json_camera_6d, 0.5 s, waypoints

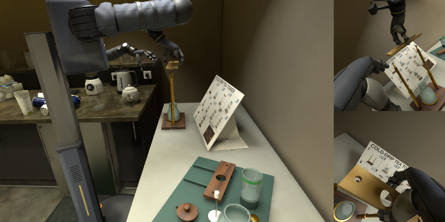R 34 -259 1078, 7 93 36, 99 -3 -12, 53, tips 15 12 124, 24 79 125, 6 79 125, -10 43 56, -22 42 51. L -125 -298 1279, 45 89 -8, -71 40 58, 96, tips 15 12 123, 21 -106 124, 4 -106 125, -13 -107 122, -28 -104 102. Camera 1383, -7 -93 -37
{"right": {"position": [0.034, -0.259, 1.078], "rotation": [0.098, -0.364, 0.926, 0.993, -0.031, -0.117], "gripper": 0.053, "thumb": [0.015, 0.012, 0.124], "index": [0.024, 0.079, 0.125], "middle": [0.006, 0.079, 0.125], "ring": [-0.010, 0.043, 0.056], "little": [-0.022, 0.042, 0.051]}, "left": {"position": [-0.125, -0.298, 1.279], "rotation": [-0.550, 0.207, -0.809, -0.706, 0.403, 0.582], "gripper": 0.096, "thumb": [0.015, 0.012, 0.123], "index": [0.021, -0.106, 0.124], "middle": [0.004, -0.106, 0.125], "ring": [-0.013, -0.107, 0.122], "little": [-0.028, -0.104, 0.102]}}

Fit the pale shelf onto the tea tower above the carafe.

{"right": {"position": [0.022, -0.250, 1.117], "rotation": [0.071, -0.374, 0.925, 0.995, -0.038, -0.092], "gripper": 0.038, "thumb": [0.016, 0.034, 0.121], "index": [0.023, 0.067, 0.124], "middle": [0.006, 0.068, 0.123], "ring": [-0.010, 0.043, 0.056], "little": [-0.021, 0.041, 0.051]}, "left": {"position": [-0.126, -0.297, 1.279], "rotation": [-0.550, 0.207, -0.809, -0.706, 0.403, 0.583], "gripper": 0.096, "thumb": [0.015, 0.012, 0.123], "index": [0.021, -0.106, 0.124], "middle": [0.004, -0.106, 0.125], "ring": [-0.013, -0.107, 0.122], "little": [-0.028, -0.104, 0.102]}}
